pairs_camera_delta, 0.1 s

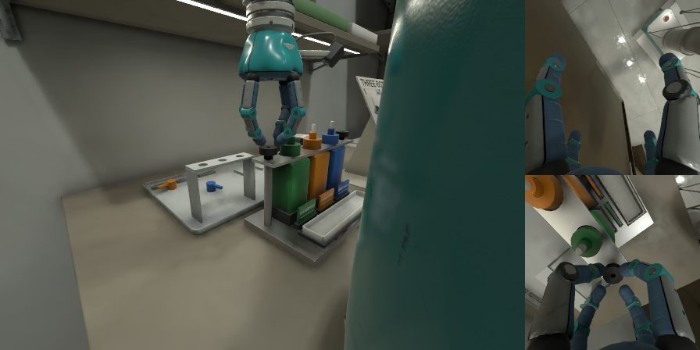R 11 -59 314, 1 94 35, -61 28 -74, 28, tips 0 -21 122, 20 0 123, 0 21 123, -21 0 122. L -445 50 -293, 0 94 35, 51 -30 81, 126, tips 0 73 123, 73 0 123, 0 -73 123, -73 0 123. Base. Head -60 20. Camera 223, 0 -94 -35

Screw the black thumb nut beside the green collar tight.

R: position x=+2 y=-9 z=-1 rotation rx=+0.0 ry=-24.8 rz=-9.3 grip=+4 thumb thumb_x=+0 thumb_y=-2 thumb_z=+0 index index_x=+2 index_y=+0 index_z=+0 middle middle_x=+0 middle_y=+1 middle_z=+0 ring ring_x=-2 ring_y=+0 ring_z=+1 | L: position x=+0 y=+0 z=+0 | base forward=+0 left=+0 turn_left=+0.0
